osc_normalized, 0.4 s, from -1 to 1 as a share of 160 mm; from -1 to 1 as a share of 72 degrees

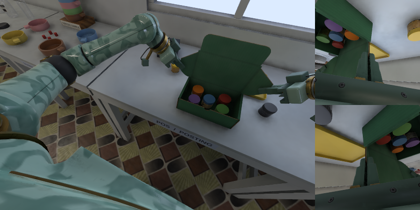R 603 -171 147, 39 54 -75, -83 56 -3, 3. L 600 141 148, 39 -54 -75, 83 55 3, 3. Base. Camera 156 32 500, 52 25 -82, 44 -90 0

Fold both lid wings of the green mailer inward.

[-0.137, 0.106, -0.038, 0.025, -0.062, -0.327, 0.94, -0.129, -0.097, -0.042, -0.024, -0.063, 0.330, 0.94, 0.000, 0.000, 0.000]
